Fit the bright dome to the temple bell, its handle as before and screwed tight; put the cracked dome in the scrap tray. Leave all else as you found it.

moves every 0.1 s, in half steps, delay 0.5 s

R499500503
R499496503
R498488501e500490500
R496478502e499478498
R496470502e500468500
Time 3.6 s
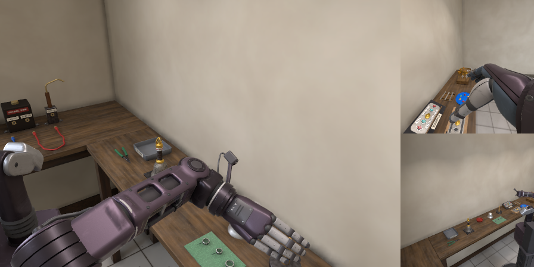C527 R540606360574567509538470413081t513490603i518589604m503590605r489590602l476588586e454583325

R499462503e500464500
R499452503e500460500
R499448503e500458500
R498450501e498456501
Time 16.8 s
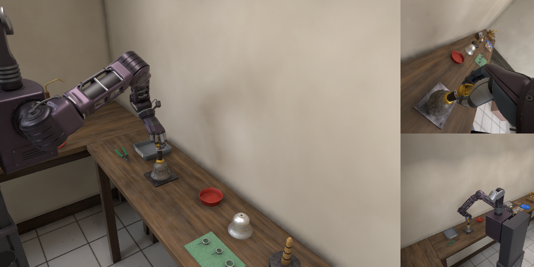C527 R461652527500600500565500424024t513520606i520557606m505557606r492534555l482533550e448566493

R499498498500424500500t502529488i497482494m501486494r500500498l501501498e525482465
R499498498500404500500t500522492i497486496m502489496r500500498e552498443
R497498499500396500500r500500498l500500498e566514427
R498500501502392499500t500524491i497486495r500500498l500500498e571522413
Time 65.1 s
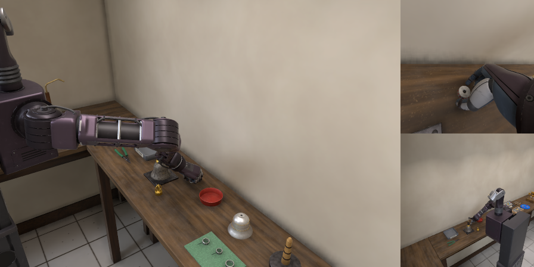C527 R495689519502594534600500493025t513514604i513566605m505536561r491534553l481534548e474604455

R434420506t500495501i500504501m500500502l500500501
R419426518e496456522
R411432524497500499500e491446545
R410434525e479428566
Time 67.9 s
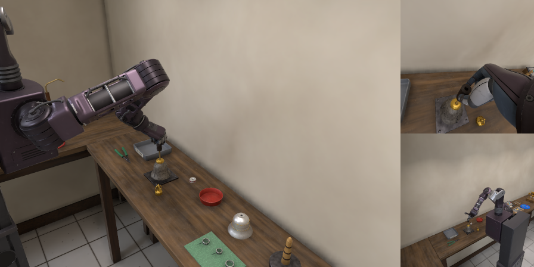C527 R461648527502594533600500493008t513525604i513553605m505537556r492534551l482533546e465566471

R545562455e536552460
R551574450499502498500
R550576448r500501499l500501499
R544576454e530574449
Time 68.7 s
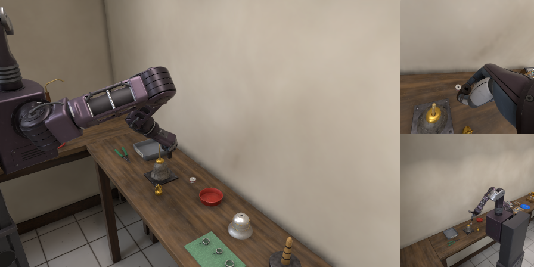C527 R474654515503594533600500492008t513525604i513553605m506538553r492534548l482534544e471568458

R502558495e500558491
R499546498
R499528498
R498512501
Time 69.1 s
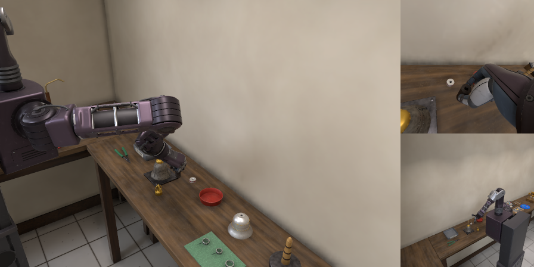C527 R481670507503594533600500491008t513525604i513553605m506538553r492535547l482535543e476584448

hold
hold
hold
Rt500507498i501493498
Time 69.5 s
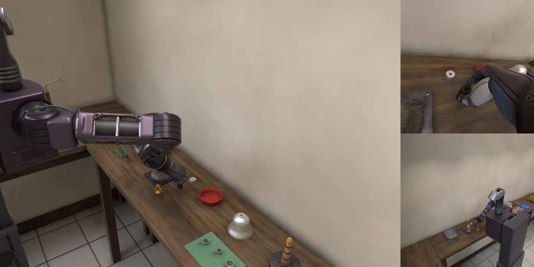C527 R482682506503594533600500491008t513525604i513553605m506538553r492535547l482535543e477596447

Rt501500500i500499500
Rt500498500i500502500
Rt500496500i500504500
Rt500496500i500505500
hold
Rt500498500m500499504r500500501l501498502
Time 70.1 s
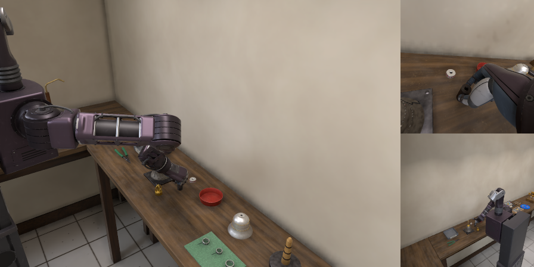C527 R482683506503594533600500491009t513524604i513553605m506538553r492535547l482535543e476598447

Ri500501500m500498506r500499505l500498504
R496492497t500492500i500508500m500499507r500499504
R496480493m500500505
R494464492m500501504r500500502l500500501
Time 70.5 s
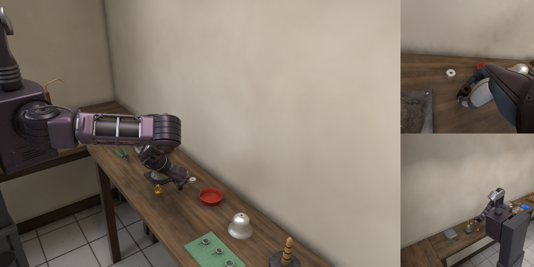C527 R482683506503594533600500491015t513520604i513558605m506538553r492535547l482535543e476598447

R487448493l501500501
R474444506l501500501
R457452530502498499500r500500502l500500501
R442458554l500500501
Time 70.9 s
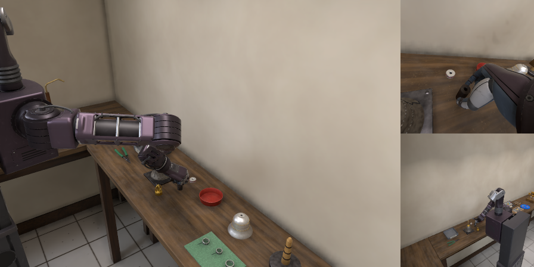C527 R482681506503594533600500491022t513515604i513563605m506536559r492534551l482533547e476597447

R432462565l500500501e485470581
R436468563501500502500r500500501l500500501e474456596
R444476557l500500502e466452593
R458494546502498499500e467466577
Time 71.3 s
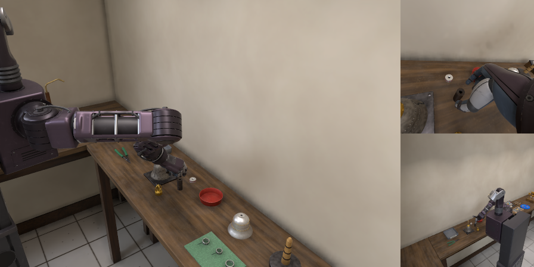C527 R478671506503594533600500491028t513511604i513567605m506537562r492534553l482533548e477592444

R477518534e474498555
R489532523t500505500i500495500e484520535
R496532515e492526520
R498522510t500505500i500495500e496518511
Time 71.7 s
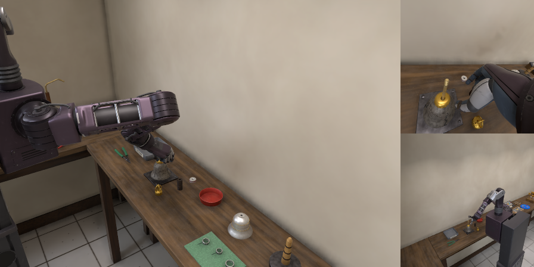C527 R465664519503594534600500492028t513511604i513567605m506537562r492534555l482533549e474585460

R498510505t500504500i500495500
Rt500504500i500495500
Ri500495500
Rt499499500i500499500
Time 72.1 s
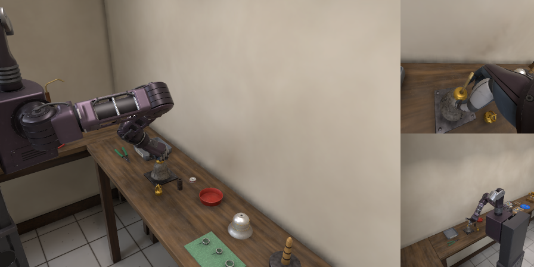C527 R461668526503594535600500493025t513513604i513565605m506537562r492534555l482533550e468583473

Rt500505499i501494498l500500499
Rt501511498i502488497m500500497r500500498l501500498
R497492499t501516497i502485496
R497478499r500500498l501500498
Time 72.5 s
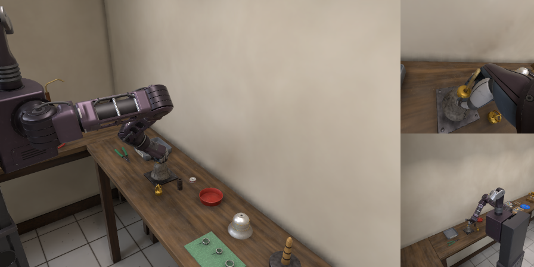C527 R461670527503594535600500493018t513518604i513560606m506537562r492534555l482533550e468586474

R497462499t501515496m500500497r499500498l501500498
R498448501i502485496r499500498e498456492
R498440501m500500497r500500498l500500498e488436499
R496438500m500500497r500500498l500500498e486434498
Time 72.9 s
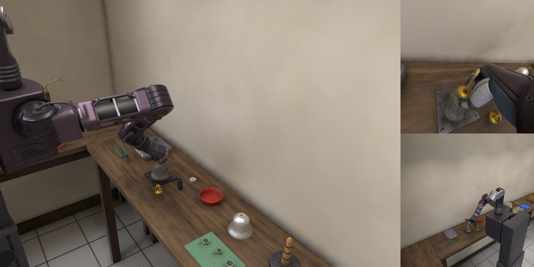C527 R461670527503594535600500493016t513518604i513558605m506537561r492534554l482533549e468586474

R496438500
R496438502m500500498r500500498l500500498
R493448504
R485470510500498500500
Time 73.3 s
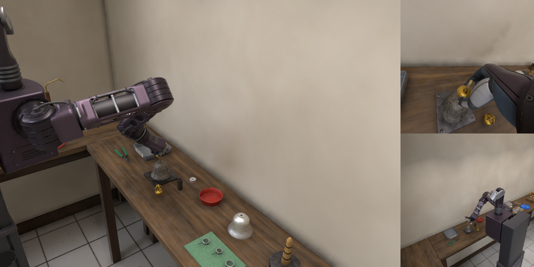C527 R461661527503594535600500493016t513519604i513558605m506537557r491534552l483533547e468580473

R470500520500494500500m500501499r500501498l500501499
R455532531500490500500e478514549
R445552538500488500500e469530567
R440564541500488500500e470548566
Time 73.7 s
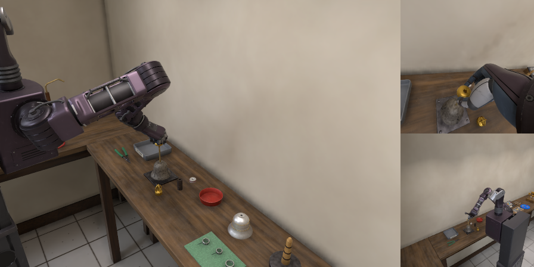C527 R461648527503594535600500493016t513519604i513558605m506537554r492534549l482533545e466567470

R436568543500486500500e466562566
R436570543500486500500t502515497r499501499l500501500e463564561
R443570538500488500500e462562553
R453572530500490500500e471568537
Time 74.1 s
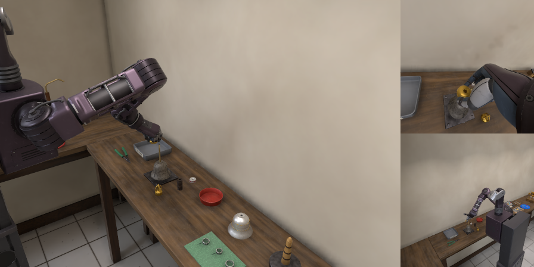C527 R454650532501594535600500498016t513519604i513558605m506538553r492535548l482534543e463566475

R466568521502492499500
R479564513
R487558506500498500500e500572496
R492554502500498500500e506572486
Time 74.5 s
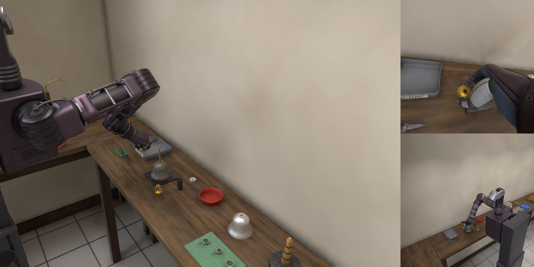C527 R441666541497594534600500508016t513519604i513557605m506538553r491535547l482534543e455578489

R499544498e503554487
R499528498e499532494
R497512499
hold
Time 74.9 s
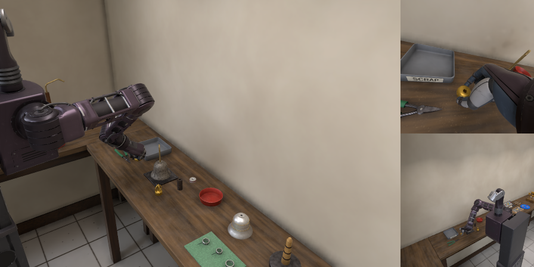C527 R434681546496594535599500513016t514519605i513557605m506538553r491536547l482535543e450593496

hold
hold
R500502500t500507498i501492498
Rt500501500i500500501
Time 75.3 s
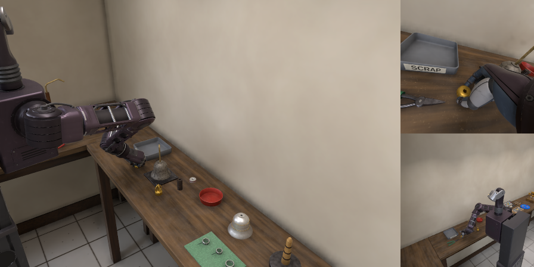C527 R434689546496594535599500513016t514519605i513557605m506538553r491536547l482535543e450604494

Rt500498500i500502500
R498502501t500496500i500505500
Rt500494500i500508500m500499502r500500501l500500501
Rt499494500i500508500m500499505r500499505l500499503
Rt498494500i499507500r500499504
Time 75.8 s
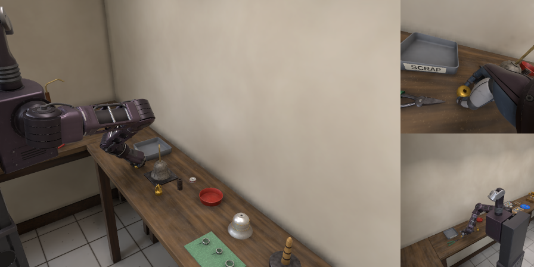C527 R434689546496594535599500513017t514519604i513558605m506538553r491536547l482535543e450605494

Ri499506500m500500505l501499504
R498494496t497485500i499515499m500500504r501498503l501499503
R500482491t498471497i500526497m500500504l501499503
R502460486t499476497i500522497r500499502
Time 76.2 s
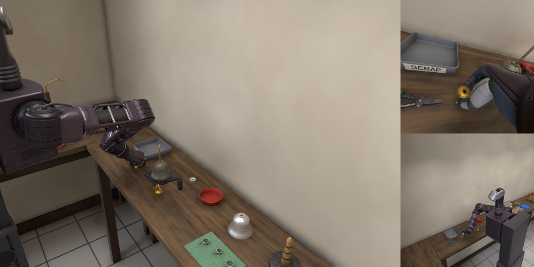C527 R434689546496594535599500513022t514515604i513562605m506537554r491535548l481535544e450605494

R502438477t501489498i501509498r500500501
R504424471t501500500i501499500r500501501l500500501
R505420470i500498501
R511418468500502500500r500501501
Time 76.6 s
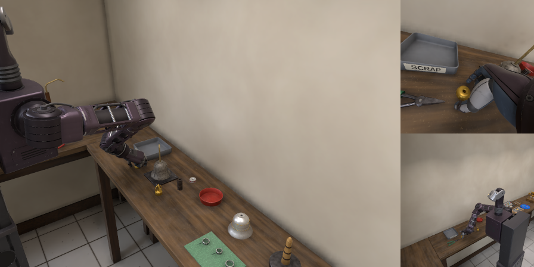C527 R434688545496594535599500513039t512504605i512576605m506537561r492533553l482533548e450605494

R515416468500504500500e501392488
R521416465500506500500e493380486
R527416464500508500500e507400461
R542426459500510500500e519426444
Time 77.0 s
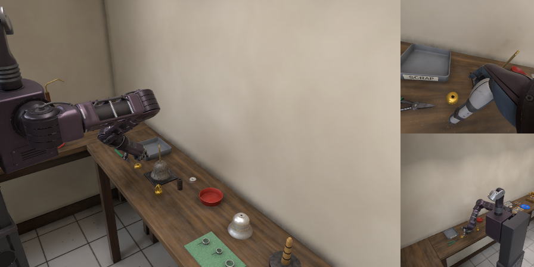C527 R435674540496594535599500513061t513488603i513587604m506537562r492533554l482533550e455595491

R556448452500514500500e517432440
R565474447500516500500e518454442
R567498446500518500500e526486445
R556526456500516500500
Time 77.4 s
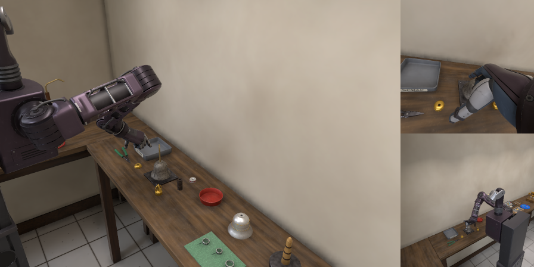C527 R439656533497593536599500510061t513489603i513589604m506537562r492534555l482533550e457575487

R540554469499510498500
R522560482499506498500
R510548493
R499528498
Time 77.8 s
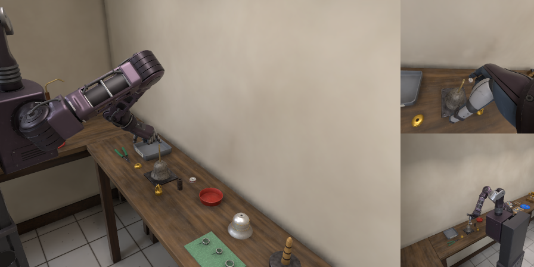C527 R452647522500593536600500500061t513489603i513589604m506537562r492534555l482533550e461561474

R497510499
hold
hold
hold
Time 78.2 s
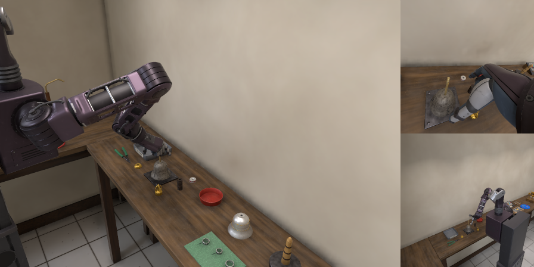C527 R460657516503593536600500492061t513489603i513589604m506537562r492534555l482533550e467568469

hold
Ri502500500m499500510r500499505l500500501
Ri503500500m498511528r499501521l501498511
Ri504501500m498537539r497522542l499508531
Ri503501500m499548530r497546541l495535539
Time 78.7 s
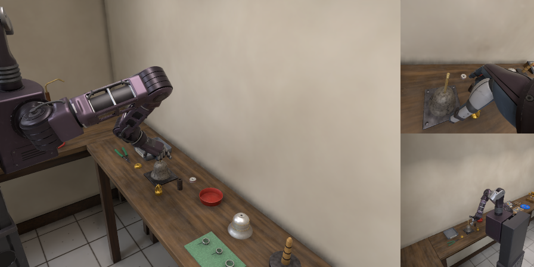C527 R460660516503593536600500492061t513489603i513589604m506537562r492534555l482533550e467571470

Rm500536513r499553523l493552524
Rm500519501r500532505l495542505
Rm500509500r501516498l499521495
Rl500510495
Rr500504499
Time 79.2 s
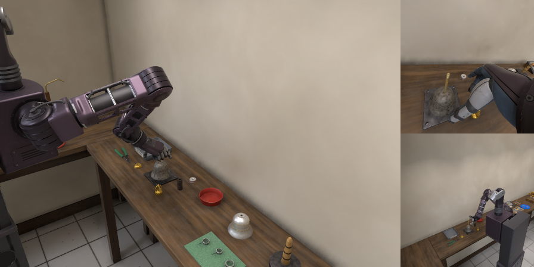C527 R460660516503593536600500492067t513489603i516589604m504548592r491536580l483531565e467571470

R497504504t500507502i500494502m500495500r500496500l500499501
R496514511m500496500
R497530521t500505501i500495501m500496500r500495500
R499552534t500507501m500501500
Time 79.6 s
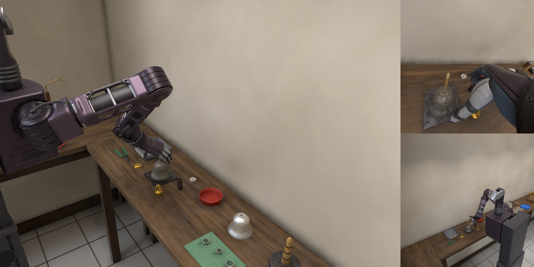C527 R460660516503593536600500492081t513489603i517590604m503587605r490586603l476582589e467571470

R502564539502500499500t500501500i500501500m500498500e487556540
R501560533t500499500i500500499
R499548525t500503500i500496500m500495500r500495500l500498501
R497536517m500495500
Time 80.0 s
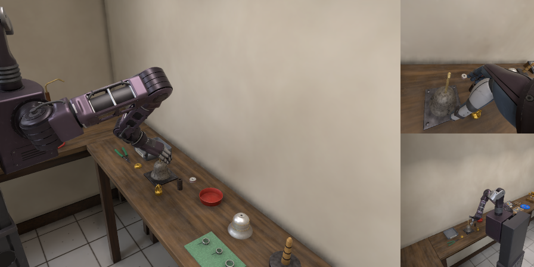C527 R460661517503593536600500492079t513494604i517585606m503585605r490586602l476585588e467572471

R498524510i500496500m500495500r500495500
Rt500503500i500496500m500495500r500495500l501498501
R498502501i500496500m500495500r500495500l501498501
Rt500502500i500496500m500495500r500495500l500497501
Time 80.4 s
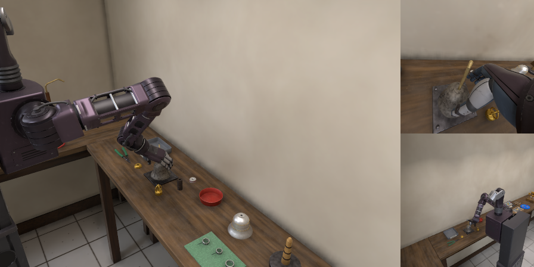C527 R461673524503593537600500492074t513497605i517584606m503584605r490583602l476584588e465583478

Rt500503500i500496500m500495500r500495500l500496502
Ri500496500m500495500r500495500
Ri500496500m500495500r500495500l500491501
R498500501t500502500i500496500m500500499r500495500l500493501
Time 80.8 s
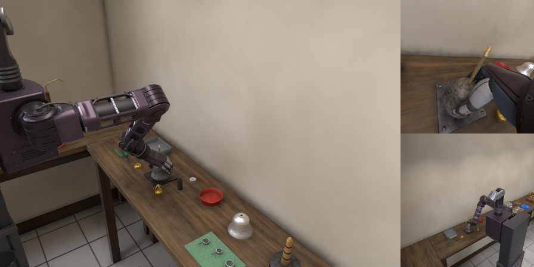C527 R461679527503593537600500492064t513501605i517578606m504578605r490577602l476581589e464588480

Rt500502500i500496500m500501500r500495500l500495500
R496500500t500498500i500501500m500499500r500498500l500497500
Rt500508500i500496500m500496500
Rt501520498i500490499m500493499
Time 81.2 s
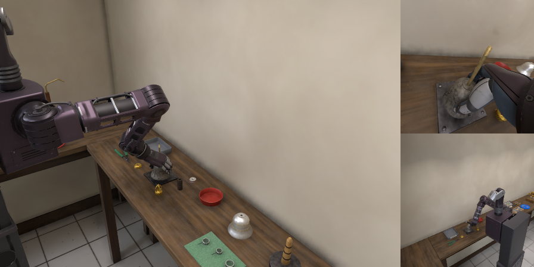C527 R461679527503593537600500492056t513504605i517573606m504572605r490571602l477577591e464588480

Rt501530495i500484498m500491498
Rm500491498
Rt501529494i500482497m500488498r500498500l500497500
R498488501m500487498r500497500
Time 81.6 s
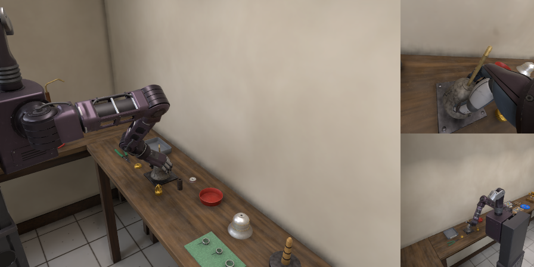C527 R461679527503593537600500492054t513505605i517571606m504572605r490565602l477569592e464588480

R498472501t502529494
R498450501r500496499
R497432499
R497424499e501436484
R497426499e498438483
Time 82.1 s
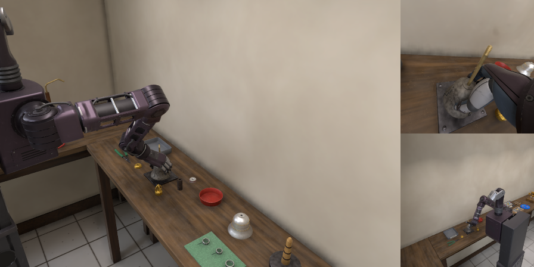C527 R461679527503593537600500492050t513508605i517570605m503571605r490565602l477567592e464588480

R497430499e496442482
R497430499e493444481
R496428502
R496428500
